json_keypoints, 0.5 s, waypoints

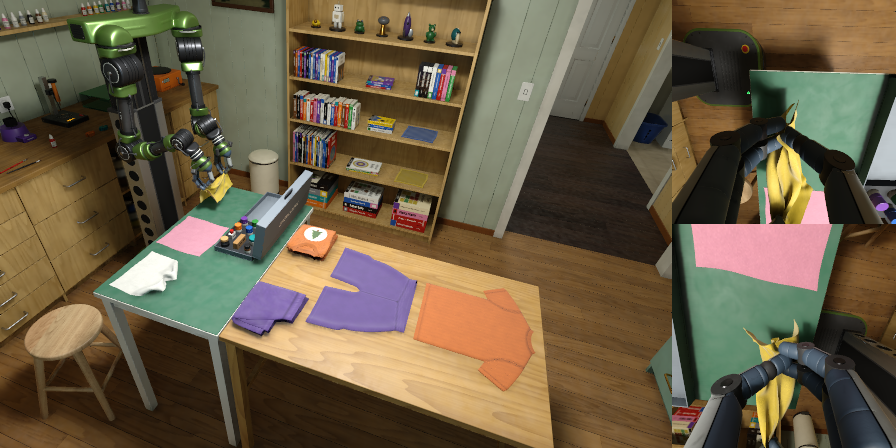R 399 -222 927, -1 0 -100, -97 -25 1, 0, tips 0 0 140, 12 3 144, -12 2 144. L 399 -57 928, -1 0 -100, 100 -6 -1, 0, tips 0 4 145, 12 -7 145, -12 -7 147. Base. Camera 1446 -1533 1895, -24 78 -58, 94 33 6
{"right": {"points": [400.6, -221.6, 1047.4, 409.2, -219.5, 927.3, 389.8, -224.4, 927.5], "thumb": [0.0, -0.2, 140.1], "index": [11.5, 3.1, 143.6], "middle": [-11.5, 1.8, 143.8]}, "left": {"points": [400.0, -56.8, 1047.9, 408.9, -57.2, 927.9, 388.9, -56.0, 928.0], "thumb": [0.0, 4.2, 145.0], "index": [11.5, -7.0, 145.0], "middle": [-11.5, -7.2, 147.2]}, "base": [0.0, 0.0, 0.000]}

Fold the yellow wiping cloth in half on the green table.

{"right": {"points": [432.9, -221.7, 1040.5, 447.7, -219.4, 921.1, 428.3, -224.3, 920.2], "thumb": [0.0, 12.5, 132.9], "index": [11.5, -9.6, 136.7], "middle": [-11.5, -11.5, 136.8]}, "left": {"points": [432.4, -56.7, 1041.3, 447.4, -56.9, 921.8, 427.4, -55.6, 921.0], "thumb": [0.0, -20.6, 129.6], "index": [11.5, 9.4, 137.1], "middle": [-11.5, 16.3, 135.5]}, "base": [0.0, -0.1, 0.000]}
